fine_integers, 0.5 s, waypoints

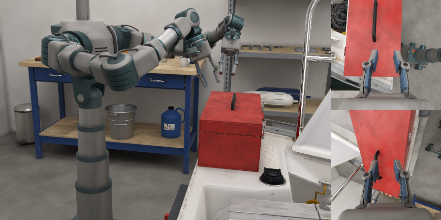R 544 -77 927, 40 7 -92, -90 -16 -40, 35. L 549 143 923, 6 -60 -80, -98 -18 6, 35. Base. Camera 881 -1351 1209, -35 89 -29, 93 37 1
54356,-7683,92681,-21492,17923,-3769,3497,54880,14297,92293,20284,-16585,6126,3520,0,0,0

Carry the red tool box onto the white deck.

done
